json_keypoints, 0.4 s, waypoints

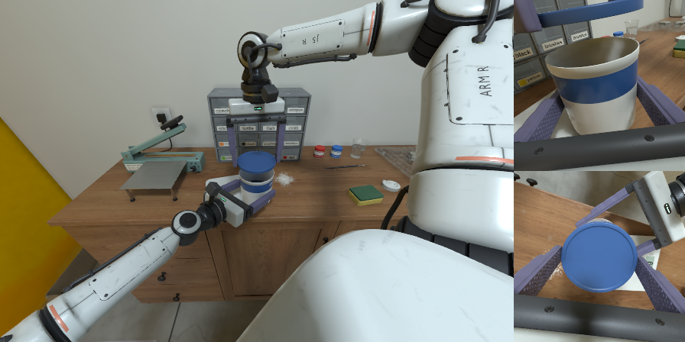R 426 -372 979, 0 0 -100, 59 81 0, 115. L 427 -380 870, 7 -98 -18, -100 -7 0, 101. Camera 131 -64 1240, 56 -59 -58, -72 -69 0
{"right": {"points": [426.2, -371.5, 1099.4, 386.4, -426.2, 979.5, 466.1, -317.4, 979.3]}, "left": {"points": [418.3, -262.7, 891.9, 366.4, -384.8, 870.0, 487.2, -376.0, 869.9]}}

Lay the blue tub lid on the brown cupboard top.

{"right": {"points": [353.7, -490.7, 1091.6, 318.3, -539.4, 971.6, 389.3, -442.6, 971.5]}, "left": {"points": [418.1, -262.7, 892.7, 372.7, -384.3, 871.0, 480.4, -376.5, 870.9]}}
